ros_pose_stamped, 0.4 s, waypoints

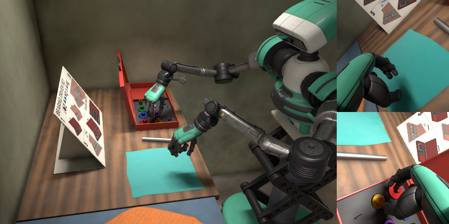R 595 -229 70, -4 -5 -100, 79 61 -6, 36, tips 15 22 124, 24 72 125, 6 72 125, -10 41 66, -21 39 60. L 539 105 95, 0 0 -100, -99 14 0, 31, tips 14 -24 124, 24 -69 125, 6 -70 125, -10 -40 66, -21 -39 60. Base. Camera 758 988 810, -15 -84 -51, -99 16 3
right_pose: {position: {x: 0.5945, y: -0.2291, z: 0.0705}, orientation: {x: -0.442, y: -0.896, z: 0.031, w: 0.007}}
right_gripper: {position: 0.0355}
right_thumb: {thumb_x: 0.0152, thumb_y: 0.0216, thumb_z: 0.1244}
right_index: {index_x: 0.0242, index_y: 0.0724, index_z: 0.1250}
right_middle: {middle_x: 0.0059, middle_y: 0.0718, middle_z: 0.1255}
right_ring: {ring_x: -0.0098, ring_y: 0.0407, ring_z: 0.0660}
right_little: {little_x: -0.0211, little_y: 0.0394, little_z: 0.0596}
left_pose: {position: {x: 0.5391, y: 0.1048, z: 0.0947}, orientation: {x: -0.656, y: 0.755, z: 0.002, w: 0.001}}
left_gripper: {position: 0.0306}
left_thumb: {thumb_x: 0.0143, thumb_y: -0.0241, thumb_z: 0.1240}
left_index: {index_x: 0.0238, index_y: -0.0695, index_z: 0.1249}
left_middle: {middle_x: 0.0063, middle_y: -0.0699, middle_z: 0.1252}
left_ring: {ring_x: -0.0100, ring_y: -0.0404, ring_z: 0.0658}
left_little: {little_x: -0.0212, little_y: -0.0388, little_z: 0.0600}
base: {forward: 0.0000, left: 0.0000, turn_left: 0.000}

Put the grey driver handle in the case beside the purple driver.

right_pose: {position: {x: 0.5990, y: -0.1413, z: 0.0657}, orientation: {x: -0.229, y: -0.973, z: 0.039, w: 0.012}}
right_gripper: {position: 0.0356}
right_thumb: {thumb_x: 0.0153, thumb_y: 0.0214, thumb_z: 0.1244}
right_index: {index_x: 0.0241, index_y: 0.0724, index_z: 0.1250}
right_middle: {middle_x: 0.0059, middle_y: 0.0719, middle_z: 0.1254}
right_ring: {ring_x: -0.0098, ring_y: 0.0407, ring_z: 0.0662}
right_little: {little_x: -0.0208, little_y: 0.0394, little_z: 0.0597}
left_thumb: {thumb_x: 0.0145, thumb_y: -0.0248, thumb_z: 0.1239}
left_index: {index_x: 0.0236, index_y: -0.0690, index_z: 0.1249}
left_middle: {middle_x: 0.0064, middle_y: -0.0693, middle_z: 0.1251}
left_ring: {ring_x: -0.0101, ring_y: -0.0406, ring_z: 0.0658}
left_little: {little_x: -0.0209, little_y: -0.0387, little_z: 0.0600}
base: {forward: -0.0001, left: 0.0001, turn_left: 0.000}
